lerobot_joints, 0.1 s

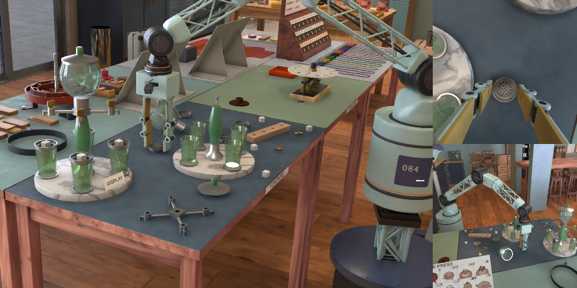R joints 68 56 65 0 59 -48, 400 -916 32, 0 0 -100, -34 -94 0, 61. Torso joints 18. Camera 2210 -547 738, -93 -9 -36, -11 99 5
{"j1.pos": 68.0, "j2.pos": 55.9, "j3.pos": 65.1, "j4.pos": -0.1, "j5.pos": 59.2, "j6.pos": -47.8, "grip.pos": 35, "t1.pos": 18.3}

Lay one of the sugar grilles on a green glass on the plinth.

{"j1.pos": 68.0, "j2.pos": 55.8, "j3.pos": 65.1, "j4.pos": -0.1, "j5.pos": 59.2, "j6.pos": -47.8, "grip.pos": 32, "t1.pos": 18.3}
